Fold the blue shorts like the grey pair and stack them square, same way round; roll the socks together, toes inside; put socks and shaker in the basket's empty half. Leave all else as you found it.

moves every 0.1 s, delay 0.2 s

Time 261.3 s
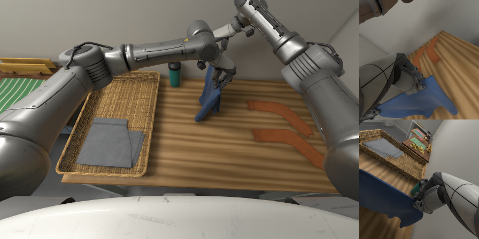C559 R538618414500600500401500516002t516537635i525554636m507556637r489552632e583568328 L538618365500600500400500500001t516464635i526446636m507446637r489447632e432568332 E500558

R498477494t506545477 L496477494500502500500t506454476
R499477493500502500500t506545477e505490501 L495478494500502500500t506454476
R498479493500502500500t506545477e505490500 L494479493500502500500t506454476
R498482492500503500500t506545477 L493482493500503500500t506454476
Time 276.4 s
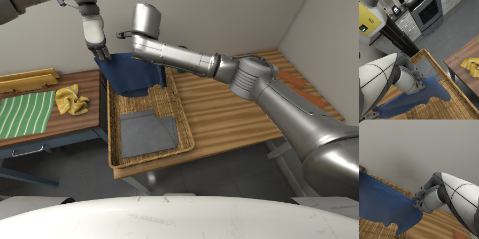C559 R463602401496598519491480598000t517539635i527554636m508556638r489552632e548577330 L416602388496598520479480596000t516462635i526447636m507445637r489447632e390533322 E500558

R499509510507500502500t506544477 L499510509507500501500t506456477
R499511508507500502500t506544477 L499511508507500501500t506456477e503505502
R500513506507500502500t506544477e500508497 L500511506507500502500t506456477
R500513503507500502500t506544477 L500511503507500502500t506456477
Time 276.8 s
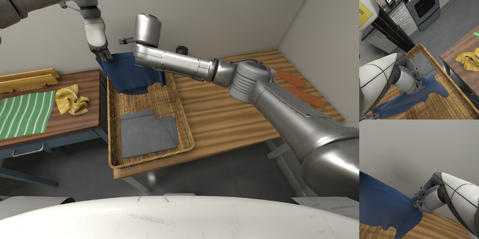C559 R462605406494596529491471595000t517539635i527554636m508557638r489552632e547580328 L415606392494596529480471593000t516462635i526447636m507445637r489447632e389535322 E500558

R502513500506500502500t506544477 L501513500506500501500t506456477
R502514496504500501500t506544477 L502514496504500501500t506456477
R502515493503500501500t506544477 L502515492503500501500t506456477
R503516490503500501500t506544477 L503516489503500500500t506456477
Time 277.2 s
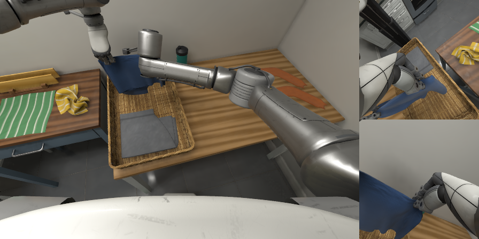C559 R462611408492593537492463592000t517539635i527554636m508557638r489552632e548585326 L414612394492593536480463591000t516462635i526447636m507446637r489447632e387537320 E500558

R504517487503500501500t506544477 L503516487503500500500t506456477
R504516486t506544477 L504515485503500500500t506456477
R504515486502500501500t506544477 L503514485t506456477
R504515486t506544477e504509495 L503514485t506456477
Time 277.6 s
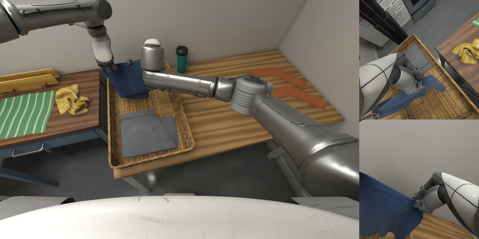C559 R462619404491591540492459591000t517539635i527554636m508557638r489552632e551591323 L415619390491591540480459589000t516462635i526447636m507446637r489447632e383540317 E500558

R504515486500500500500t506544476 L504514486t506456477
R505513486t506544476 L504513485t506456477
R505512484t506544477 L504513484t506456477e497505498
R505512483t506544477 L504511483t506456477e497502498
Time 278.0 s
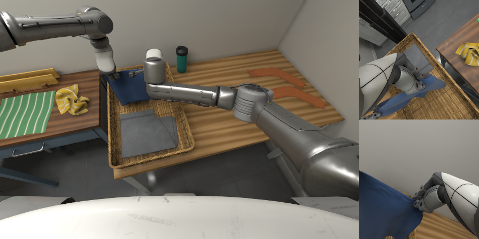C559 R464626399491591541493458590000t517539635i527554636m508557638r489552632e553596321 L416626385491591541480458589000t516462635i526447635m507446637r489447632e379543315 E500558

R504511483t506544476 L505509483t506456477
R505509483t506544476 L504508482t506456477
R505507482t506544477 L504507482t506456477
R505507481t506544477 L505507481t506456477
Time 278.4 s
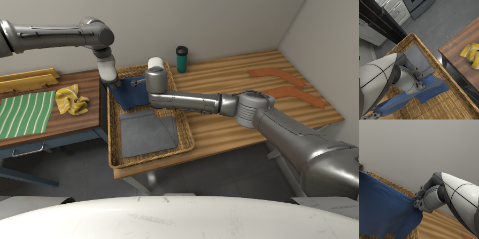C559 R465631392491591541493458590000t517539635i527554636m508557638r489552632e556601318 L418631379491591541480458589000t516462635i526447635m507446637r489447632e377543313 E500558

R504506480t506544476e505506495 L505506480t506456477
R505505480t506544476 L505504480t506456477
R505505481t506544476 L504504480t506456477
R505505481t506544477 L505505481t506456477
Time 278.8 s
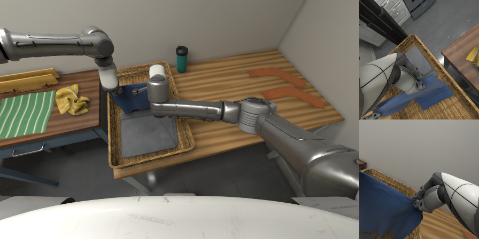C559 R467634384491591541493458590000t517539635i527554636m508557638r489552632e559604315 L419634371491591541480458589000t516462635i526447635m507446637r489447632e373544310 E500558

R505506481t506544477 L505506481t506456477
R505506482t506544477 L504506482t506456477
R505507483t506544476e505506495 L504506482t506456477
R504508483t506544476e504505495 L505507482t506456477
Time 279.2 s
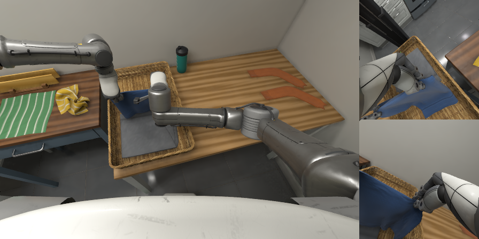C559 R468637377491591541493458590000t517540635i527554636m508557638r489552632e562608312 L421637364491591541480458589000t516462635i526447635m507446637r489447632e371545308 E500558

R504507483t506544476e504506494 L504508483t506456477
R504507483t506544476e504507493 L504508484t506456477
R505508484t506544476e504507493 L504507484t506456477
R504508484t506544476e503507493 L504507484t506456477
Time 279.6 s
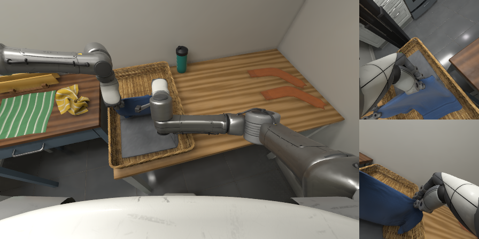C559 R470641370491591541493458590000t517540635i527554636m508557638r489552632e564611309 L423641357491591541480458589000t516462635i526447635m507446637r489447632e369546306 E500558

R504508484t506544476e503507493 L504507484t506456477
R504508485499500500500t506544476e503506494 L504508484t506456477
R504507486t506544476 L504507486499500500500t506456477
R504508486498500500500t506544476 L504507486498500500500t506456477
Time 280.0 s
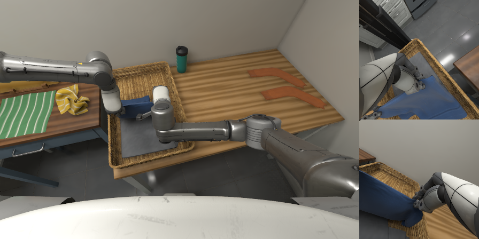C559 R471644364491591541493458591000t517540635i527554636m508557638r489552632e566614306 L424644351491591541480458589000t516462635i526447635m507446637r489447632e367548305 E500558

R504508487t506544476 L504507486t506456477
R504507487499500499500t506544476 L503507487499500500500t506456477
R503507487499500499500t506544476 L503507488499500500500t506456477
R503507488498500500500t506544476 L503507488499500499500t506456477
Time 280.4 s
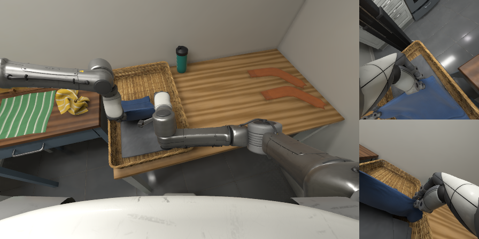C559 R472648359491592539492460591000t517540635i527554636m508557638r489552632e567617303 L425648345491592539480460589000t516462635i526447635m507446637r489447632e367550304 E500558

R503507489t506544476 L503507487498500499500t506456477e501502501
R503507489499500500500t506544476 L503507488t506456477
R503505491t506544476e501501498 L503505491t506456477
R502502494499500500500t506544476e501498501 Lt506456477
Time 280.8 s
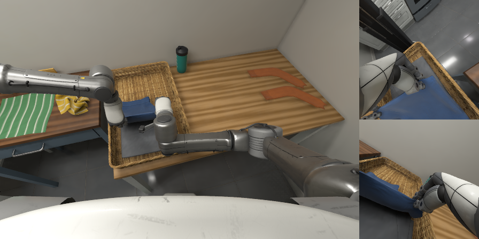C559 R473651354492592537492462592000t517539635i527554636m508557638r489552632e568619300 L426652341492593537480462590000t516462635i526447635m507445637r489447632e367552304 E500558

Rt506544476 Lt506456477
R501499499t506544476 Lt506456477
Rt506544476 Lt506456477
Rt506544476 Lt506456477
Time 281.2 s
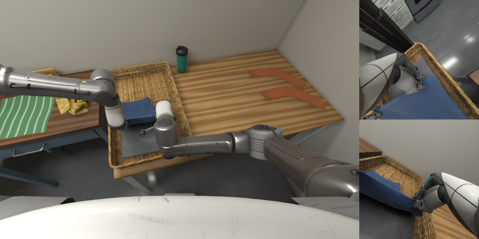C559 R474653352492593536492463593000t517539635i527554636m508557638r489552632e568619301 L427653339492593537480462590000t516462635i526447635m507446637r489447632e367552304 E500558

Rt506544476 Lt506456477
R502499500t506544476 L502498498t506456477
R503500500t506544476 Lt506456477
Rt506544476 L502499499t506456477
Rt506544476 Lt506456477
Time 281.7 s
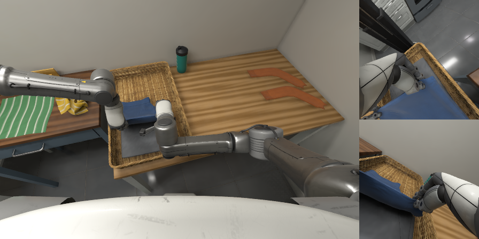C559 R474653353492593536492463593000t517539635i527554636m508557638r489552632e568619301 L427653339492593537480462590000t516462635i526447635m507446637r489447632e367552304 E500558

Rt506544476 Lt506456477
Rt506544476 Lt506456477
R501498499t506544476 Lt506456477
Rt506544476 Lt506456477
R502500497t506544476 L502500496t506456477
R503503494t506544476 L502502494499500500500t506456477
R503505492499500500500t506544476 L503504492t506456477
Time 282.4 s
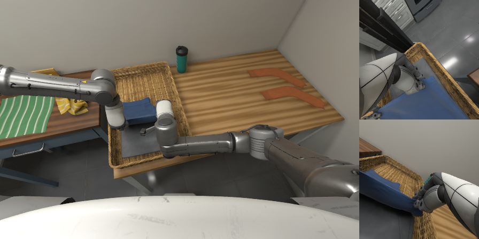C559 R474653353492593536492463593000t517539635i527554636m508557638r489552632e569619300 L427653339492593537480462590000t516462635i526447635m507446637r489447632e367553304 E500558

R503505491t506544476 L503506491499500500500t506456477
R504506489499500499500t506544476 L504507489499500500500t506456477
R504507488t506544476 L504508488499500500500t506456477
R504508487498500500500t506544476 L504508487498501500500t506456477
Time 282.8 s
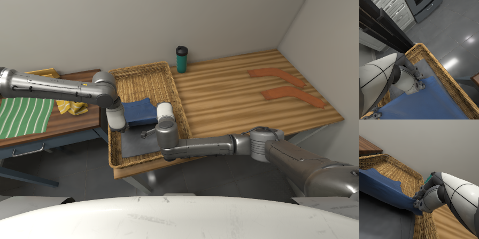C559 R475656350492593535492464593000t517539635i527554636m508557638r489552632e569621298 L428656336492593535480464591000t516462635i526447636m507445637r489447632e367555304 E500558

R505509486t506544476 L505508487t506456477
R505510486498500500500t506544476e503503495 L505509486498500499500t506456477
R505510485498500499500t506544476e502503496 L505510485498500499500t506456477
R505510486497501499500t506544476e502504495 L504510485498500499500t506456477
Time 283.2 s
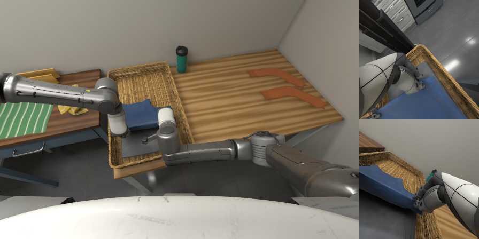C559 R477660344492594533492466594000t517539635i527554636m508557638r489552632e571623295 L429660331493594533480466592000t516462635i526447636m507445637r489447632e368558304 E500558

R504510485497501499500t506544476 L504510485497500500500t506456477
R504510485497500500500t506544476 L504510485497500500500t506456477
R504510485497500500500t506544476 L504510485497500499500t506456477
R505509486497500499500t506544476 L504509486497500499500t506456477
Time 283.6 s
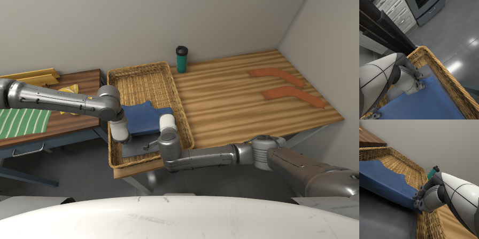C559 R478664338494595530492470595000t517539635i527554636m508557638r489552632e572625292 L431664325493595529480470593000t516462635i526447636m507445637r489447632e368561303 E500558

R504509486497500499500t506544476 L504508486497500499500t506456477
R504509487497500499500t506544476 L504508487497500500500t506456477
R503507487497500500500t506544476e502501497 L503507487497500500500t506456477
R503506488497500500500t506544476 L503506488t506456477
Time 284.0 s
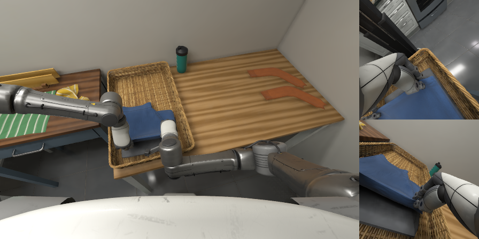C559 R480669333495597525492474596000t517539635i527554636m508557638r489552632e573627288 L432669319495597525479475595000t516462635i526447636m507445637r489447632e368565303 E500558

R503506489497500499500t506544476 L503505489498500499500t506456477
R503505491t506544476 L503505490498500499500t506456477
R502503492499500500500t506544476 L502504492498500500500t506456477
R502501495499500500500t506544476 Lt506456477
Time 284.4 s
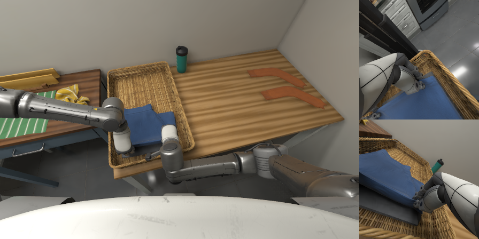C559 R481672328496598521491478597000t517539635i527554636m508557638r489552632e573628287 L433672315495598522479478595000t516462635i526447636m507445637r489447632e369567302 E500558

Rt506544476 L501499497t506456477m498516491
Rt506544476 Lt506456477
Rt506544476 L501499499t506456477
Rt506544476 Lt506456477
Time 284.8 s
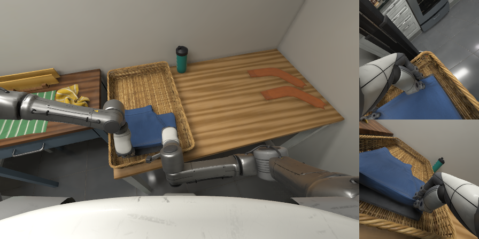C559 R481673327496598521491479597000t517539635i527554636m508557638r489552632e574628286 L434673313495598520479479596000t516462635i526447636m507445637r489447632e369568302 E500558

R501500499t506544476 L501499499499500500500t506456477
R501500497498500500500t506544476 L501499498498500499500t506456477
R502501496496500500500t506544476 L502500496497500499500t506456477
R502501495495500499500t506544476 L502501495495500499500t506456477
R503501494495500499500t506544476 L502501495494500499500t506456477
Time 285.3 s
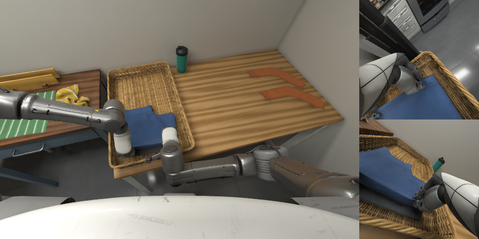C559 R481673326496598519491481598000t517539635i527554636m508557638r489552632e574628286 L434673313496598519479481596000t516462635i526447636m507445637r489447632e369568303 E500558

R502501494495500499500t506544476 L502501496495500499500t506456477
R502501495496500500500t506544476 L502501496496500499500t506456477
R501500497497500500500t506544476 Lt506456477
Rt506544476 Lt506456477
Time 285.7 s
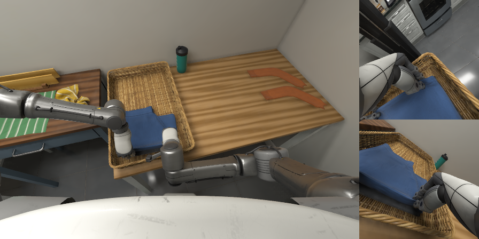C559 R481674324497599512491488599000t517539635i527554636m508557638r489552632e574628285 L434674311498599511479488597000t516462635i526447636m507445637r489447632e370569304 E500558

R501499499t506544476 Lt506456477
Rt506544476 Lt506456477
Rt506543477i492476487 Lt506457477i492524487m498515491
Rt503530486i495487493m498491493r500506500 Lt503470486i496512494m499506494r500495500
Rt500506496i498506499m499507497r500514500 Lt500493496i499494499m499491498r500485500
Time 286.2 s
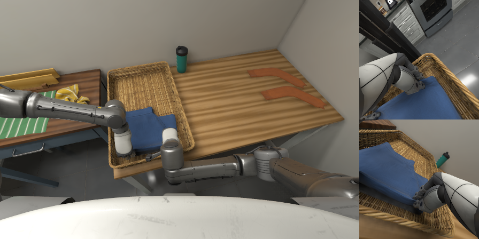C559 R482674324497599510491490599000t517539635i527554636m508557638r489552632e574628286 L434674311498599510479490597000t516462635i526446636m507445637r489447632e370569304 E500558

Rt498490499i499512499m499516497r500519501 Lt498510499i499488499m499485499r500481500
Rt498486500i500517499m499516498r500512500 Lt498514500i499481500m499485499r500486500
Rt497484501i499518500m499513500r500510499 Lt497515501i499482499m500486500r500491500
Rt499493500i500509500m500504500 Lt499507501i499491500m500494500
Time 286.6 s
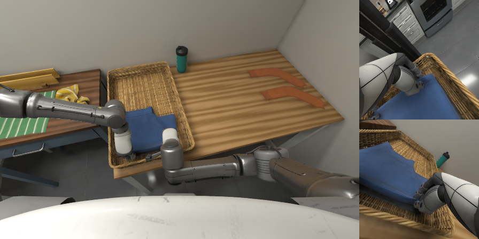C559 R482674324497599510491490599012t516537633i525563635m507567635r489567632e574628286 L434674311498599510479490597012t516464633i525437635m507434635r489432632e371569304 E500558

Rt500499500 Lt500501501i500499500
Rt500502500i500498500 Lt500498500m500501500
Rm500499500 Li500502500m500501500
R502499499 Li500501500
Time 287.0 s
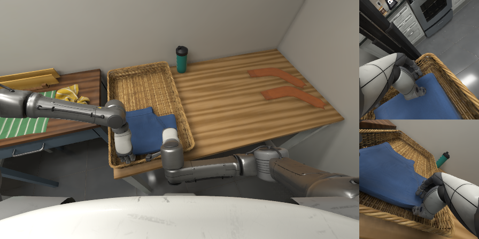C559 R482674324497599510491490599032t515526634i525575635m506575635r489574631e574628286 L434674311498599510479490597033t515474634i525425635m507425635r489426632e371569304 E500558

hold
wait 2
L501498500
hold
R501498500 L501498499
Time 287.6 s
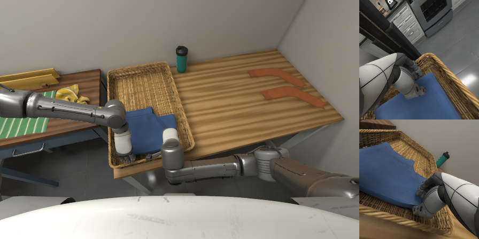C559 R482674324497599510491490599030t515527634i525574635m506574635r489574631e574628286 L434674311498599510479490597030t515472634i525426635m507426635r489426632e371569304 E500558

R501495500 L500496499
R500492500 L500492500
R500489500e498496507 L501488501
R500485501 L501485501
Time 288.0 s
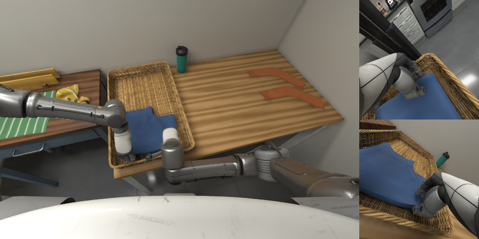C559 R482673324497599510491490599030t515527634i525574635m506574635r489574631e574628286 L434673311498599510479490597030t515472634i525426635m507426635r489426632e370568304 E500558

R501482502501500499500 L500483501
R500481502 L500482502
R500481502500500500500 L500481503
R500481504 L500480503
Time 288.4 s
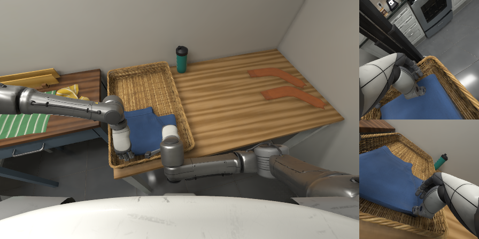C559 R482667325498599511491489599030t515527634i525574635m506574635r489574631e573627289 L434667312498599510479490597030t515472634i525426635m507426635r489426632e369564304 E500558

R500480505e497494511 L500479505e499484503
R499478506e496493513 L500479506
R499477507e495493512 L499478507
R499476507e495493511 L499476507
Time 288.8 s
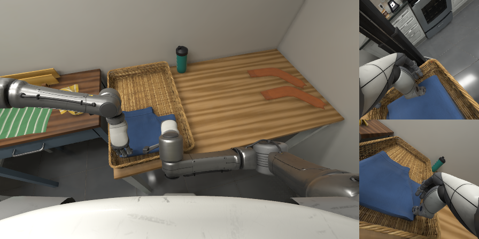C559 R481659327498599510491489599030t515527634i525574635m506574635r489574631e572625292 L434658314498599510479490597030t515472634i525426635m507426635r489426632e368557304 E500558

R499476507e495492511 L499475508
R499475508e494492512 L499476508
R499476509 L499476508
R499478508 L499478507
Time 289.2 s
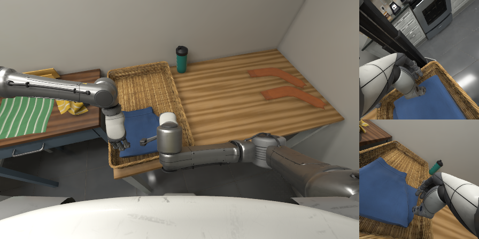C559 R480649331498599510491490599030t515527634i525574635m506574635r489574631e570622297 L433649318498599510479490597030t515472634i525426635m507426635r489426632e367551304 E500558

R500486504 L500486505
hold
hold
hold
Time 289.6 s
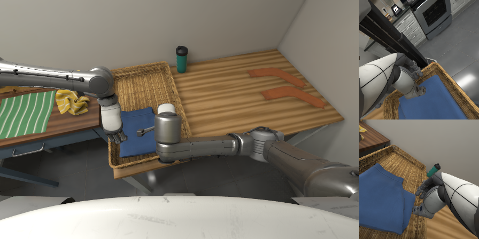C559 R480642333498599510491490599030t515527634i525574635m506574635r489574631e568620299 L432642321498599510479490597030t515472634i525426635m507426635r489426632e366547304 E500558

hold
hold
L501500499
R500500499
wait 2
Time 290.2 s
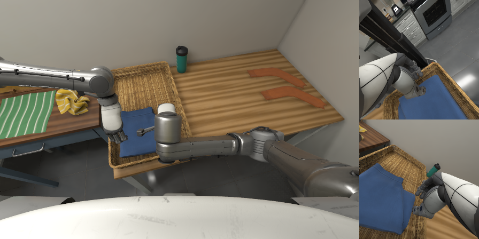C559 R480642333498599510491490599030t515527634i525574635m506574635r489574631e568620299 L432642321498599510479490597030t515472634i525426635m507426635r489426632e366547304 E500558

R502498500t500499500i500501500m500501500r500501500 Lt500501500i500499500m500499500r500499500
R506495504500499500500t499496500i500504500m500505500r500505500 L504495502500498500500t499504500i500496500m500496500r500496500
R510492509499497500500t499492500i500508500m500508500r500508500 L507491505499496500500t499508500i500492500m500492500r500492500
R514489512498496500500t498490500i500510500m500510500r500511500 L510489508499495500500t498510500i500490500m500490500r500490500
R515487514498496500500t498489500i500511500m500511500r500511500 L512488509498495500500t498511500i500489500m500489500r500489499
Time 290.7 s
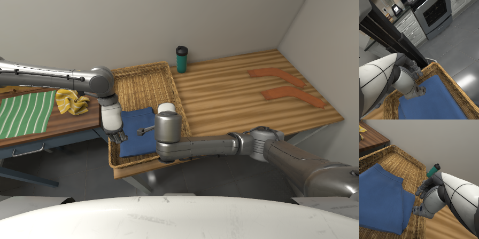C559 R481641335498599510490490599035t514525634i525576635m506577635r489577631e570619300 L433641321498600510477490597034t514475634i525424635m507424635r488423632e367547304 E500558

R516486516499495499500t498489500i500511500m500511500r500511500e518485512 L513487510498495500500t498511500i500489500m500489500r500489499
R517487516499495499500t498489499i500511500m500511500r500511500e520483512 L514487510498494499500t498511500i500489500m500489500r500489500
R518486517498495499500t498490499i500510500m500510500r500510500 L516486511498493499500t498511500i500490500m500489500r500489500
R519486518497494500500t499493500i500507500m500507500 L517486511498493499500i500493500m500493500r500493500
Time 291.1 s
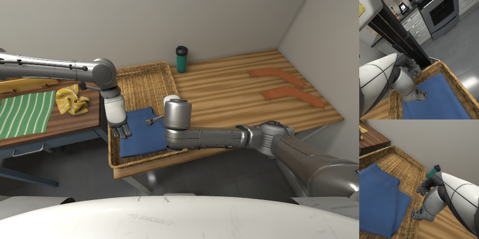C559 R487636341498600507483492598062t512512634i525590635m506590635r489591631e577613304 L438636326498600507470493595061t512488634i525410636m507410635r488410631e369545307 E500558

R521486519497494500500 L519487512498493499500
R522486520498494499500 L521487513498493499500
R523487521498493499500 L522487514498492499500
R524488521498493499500 L524488514498491499500e515498513
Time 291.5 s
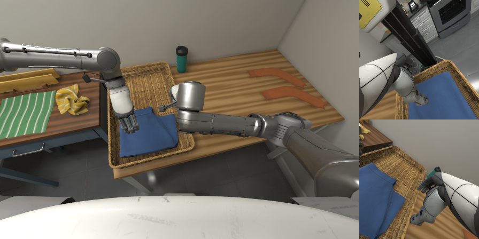C559 R495631349499600503475497597079t511504634i525598635m507598635r489599631e586606307 L445631331499600503460497591079t511497634i525402636m507402635r488401631e373545311 E500558

R525488522499492500500 L525489514498490500500e516497514
R526488522499491500500 L528489515499489500500e517498514
R528490523500489500500 L531489516500487499500
R529489524500489500500 L533490518501486499500
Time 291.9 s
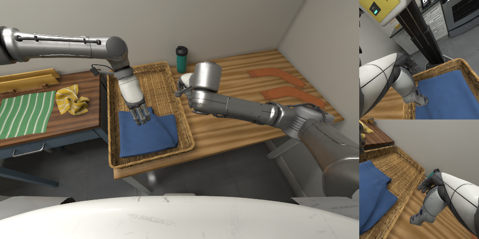C559 R504626359500600500463500593079t511503634i525599635m507599635r489599631e597598309 L455626337499600500448500585079t511497634i525401636m507402635r488401631e380544316 E500558

R530489525500489501500 L535490519501486500500
R530490525500488501500 L536490519500486500500e524499515
R531491524501488500500 L538491519500486500500e525498516
R531491524501489500500 L540491519501486499500e526498515
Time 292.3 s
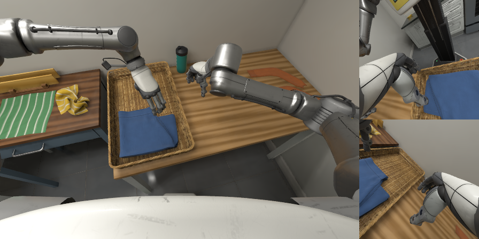C559 R516622370500600500448500586079t511503634i525599635m507599635r489599631e608588308 L469622346499600500431500573079t511497634i525401636m507402635r488401631e388543322 E500558

R531491523500489500500 L542492517501486499500
R530492522500488500500 L543492516501485500500
R528493520500488500500 L543493514501485500500
R526494519500488500500 L543494512501486499500e530498512
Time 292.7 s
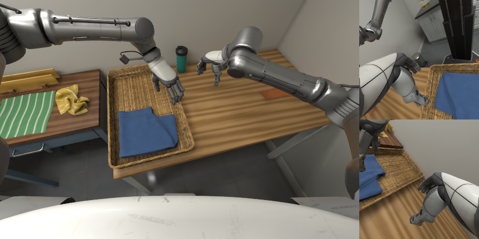C559 R529619380500600500434500575079t511503634i525599635m507599635r489599631e616578307 L486619354499600499418500557079t511497634i525401636m507402635r488401631e399542328 E500558

R524495516500489500500 L543496510501486499500e531495510
R523495514501489500500e503486503 L543496507501487499500
R521496511501489500500 L542496504501488499500
R520494512500490500500 L542495502501488499500
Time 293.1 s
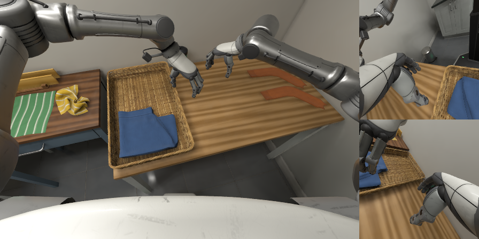C559 R540616388500600500422500563079t511503634i525599635m507599635r489599631e618570307 L504616359499600499408499539079t511497634i525401636m507402635r488401631e412539332 E500558

R518497510500491500500 L542497500501488500500
R517496510500491500500 L542497499501489500500
R516497509500491499500 L541497498501489499500e534492503
R515497509500491499500 L540498496501489499500e536490502
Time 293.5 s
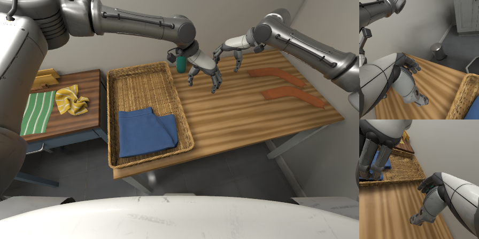C559 R549616393499600500414499550079t511503634i525599635m507599635r489599631e618567308 L522616361499600499402499522079t511497634i525401636m507402635r488401631e425537335 E500558

R514497507500491500500 L539497495501490499500e536489500
R513496506500492500500 L539497494501490499500e537492499
R512497506500492499500 L537498493501491500500e537492497
R511497505500492499500 L536498493501491500500
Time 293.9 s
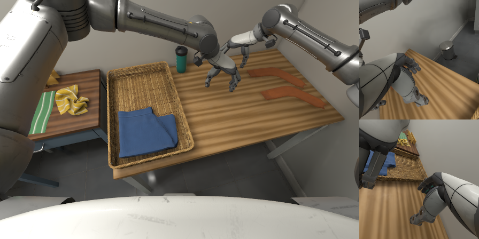C559 R555615397499600500408499538079t511503634i525599635m506599635r489599631e616566311 L540615360499600498400499507079t511497634i525401636m507402635r488401631e440531335 E500558

R510498504500493500500 L534498492501492499500
R509498503500494500500 L533499492501492499500
R507498502500494500500 L531499491501492500500
R506498501501494499500 L528499491501493500500e534494491
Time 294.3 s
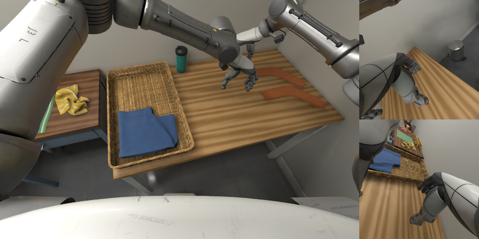C559 R560614400499600500404499528079t511503634i525599635m506599635r489599631e613565313 L555614358499600499400499494079t511497634i525401636m507402635r488401631e455527333 E500558

R506498500501495499500 L525498491501494499500e528495491
R505498500500496500500 L522498492501495499500
R502499500500497500500 L513499494
hold
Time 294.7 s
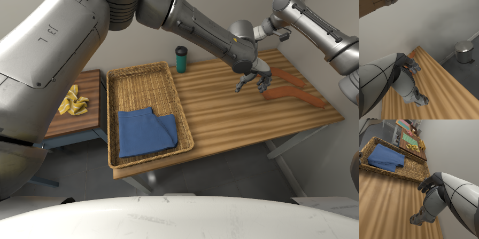C559 R563614401499600500402499520079t511503634i525599635m506599635r489599631e611564315 L567614355499600499401499484079t511497634i525401636m507402635r488401631e467524329 E500558

hold
L497500498500499500500
hold
L499499497
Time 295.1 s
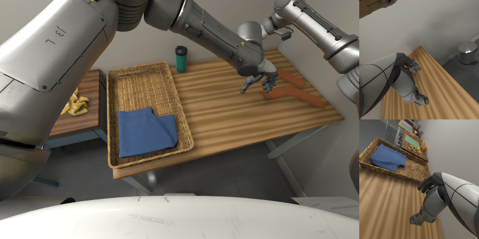C559 R564614402499600500402499518079t511503634i525599635m506599635r489599631e610564315 L570614355500600499402499482079t511497634i525401636m507402635r488401631e468524329 E500558

hold
hold
R498498498 L497499498
R497498498 L496499498
